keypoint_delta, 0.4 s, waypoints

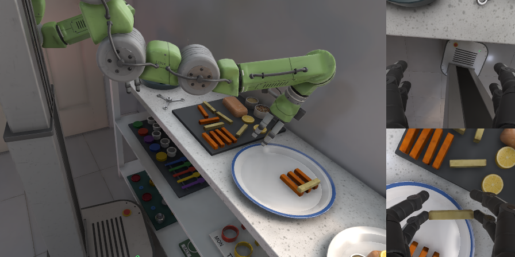R 268 488 698, -27 94 18, 52 -2 85, 61, tips 18 -40 147, 18 37 147, -18 44 146, -18 -44 146. L -221 495 982, 0 100 0, 56 0 -83, 126, tips 18 74 147, 18 -74 147, -18 -74 147, -18 74 147. Base. Camera 565, 5 58 81, 100 -9 0

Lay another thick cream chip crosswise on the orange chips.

R541509410495496541525496504t500500500i500500500m500494500r500506500 L500500500
